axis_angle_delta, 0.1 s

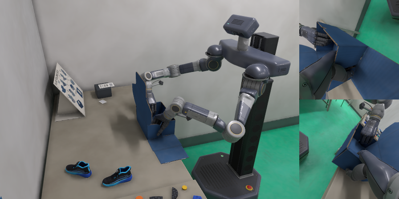R 558 -119 10, 5 1 -100, -1 100 1, 7, tips 15 44 122, 21 65 124, 4 67 124, -13 66 121, -27 67 109. L 591 113 9, 53 15 -83, 13 96 25, 0, tips 16 -37 124, 21 -52 126, 5 -48 123, -11 -45 120, -27 -49 109. Base. Camera 942 1204 816, -24 -86 -46, -96 28 -2

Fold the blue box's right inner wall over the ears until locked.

right position: 0.0 -0.1 -1.8; rotation: -0.81 0.47 0.36 0.6; gripper: 0.0; thumb: 0.0 0.4 -0.1; index: 0.0 0.0 0.0; middle: 0.0 0.0 0.0; ring: 0.0 0.0 0.0; little: 0.0 0.1 0.0
left position: 0.1 0.0 -0.1; rotation: 0.13 0.95 -0.27 0.2; thumb: 0.2 -2.0 -0.8; index: -0.1 1.0 -0.4; middle: 0.0 0.4 -0.3; ring: -0.1 -0.1 0.0; little: -0.1 0.0 0.0
base: 0.0 0.0 0.0
